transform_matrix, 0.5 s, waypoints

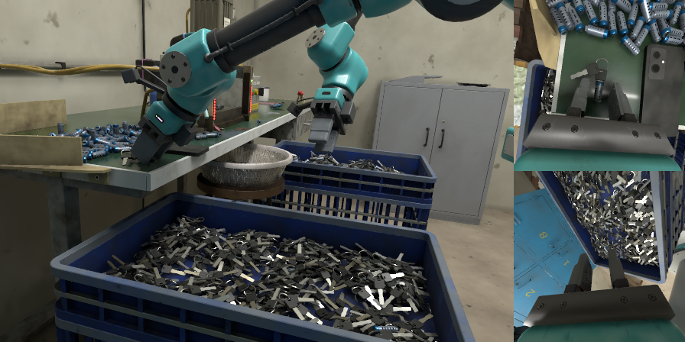R 609 -12 791, 22 61 -76, -36 -67 -64, 28. L 929 102 771, 60 -11 -79, -18 -98 0, 33. Camera 656 766 926, 10 -96 -26, -99 -12 5
right matrix: 0.905 -0.365 0.217 0.609 -0.418 -0.673 0.611 -0.012 -0.077 -0.644 -0.761 0.791; gripper: 0.028
left matrix: 0.781 -0.178 0.599 0.929 -0.142 -0.984 -0.107 0.102 0.608 -0.001 -0.794 0.771; gripper: 0.033

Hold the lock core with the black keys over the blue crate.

left matrix: 0.780 -0.176 0.600 0.929 -0.141 -0.984 -0.105 0.103 0.610 -0.003 -0.793 0.770; gripper: 0.000
